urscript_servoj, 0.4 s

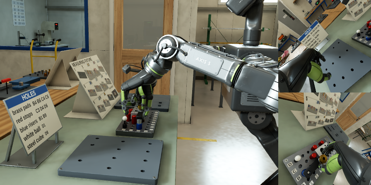R joints 102 -12 -101 74 86 -112 149, 449 66 86, 0 0 -100, 39 -92 0, 34, tips 16 22 124, 24 71 125, 6 72 126, -10 43 56, -22 42 51. L joints 83 89 -66 117 85 -70 20, 423 386 156, 0 0 -100, -99 17 0, 28, tips 15 -17 124, 15 -77 125, 6 -43 75, -10 -40 66, -22 -39 60. Torso joints 408. Base. Camera 296 1172 399, 14 -96 -22, -99 -15 2
servoj([1.7733, -0.2092, -1.7649, 1.2926, 1.5010, -1.9570, 2.5937]) # right
rq_move(165) # right
set_thumb([0.016, 0.022, 0.124]) # right
set_index([0.024, 0.071, 0.125]) # right
set_middle([0.006, 0.072, 0.126]) # right
set_ring([-0.010, 0.043, 0.056]) # right
set_little([-0.022, 0.042, 0.051]) # right
servoj([1.4438, 1.5508, -1.1435, 2.0481, 1.4887, -1.2280, 0.3505]) # left
rq_move(180) # left
set_thumb([0.015, -0.017, 0.124]) # left
set_index([0.015, -0.077, 0.125]) # left
set_middle([0.006, -0.043, 0.075]) # left
set_ring([-0.010, -0.040, 0.066]) # left
set_little([-0.022, -0.039, 0.060]) # left
set_torso([0.408])
set_base([0.000, 0.000, 0.0000])

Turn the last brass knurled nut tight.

servoj([1.7702, 0.0485, -1.7154, 1.7517, 1.1399, -1.6479, 1.9619]) # right
rq_move(164) # right
set_ring([-0.010, 0.040, 0.062]) # right
set_little([-0.021, 0.039, 0.055]) # right
servoj([1.4454, 1.5498, -1.1417, 2.0459, 1.4907, -1.2320, 0.3486]) # left
set_index([0.016, -0.078, 0.125]) # left
set_little([-0.021, -0.039, 0.060]) # left
set_torso([0.407])
set_base([0.000, 0.000, -0.0002])
